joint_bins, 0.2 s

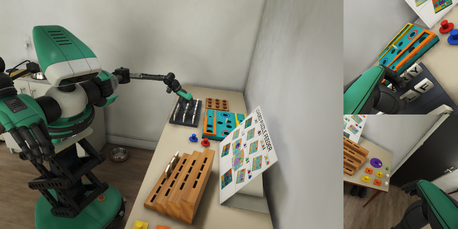R joints 32 115 25 107 113 -85 26, 438 -348 366, 0 0 -100, 100 0 0, 96, tips 15 -12 123, 21 106 124, 4 106 125, -13 107 122, -28 104 102. L joints 123 118 -98 114 68 -61 18, 417 584 77, 3 11 -99, -94 -34 -7, 20, tips 15 -29 125, 23 -64 125, 6 -64 125, -10 -40 66, -21 -39 60. Torso joints 131. Base. Camera 972 -601 755, -42 77 -48, 86 51 7

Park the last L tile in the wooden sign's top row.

128 128 128 128 128 128 128 255 128 128 128 128 128 128 128 128 128 128 128 128 128 128 128 125 129 123 128 124 136 132 27 128 125 128 128 131 128 128 131 128 128 128 128 128 128 128 128 128 128 128
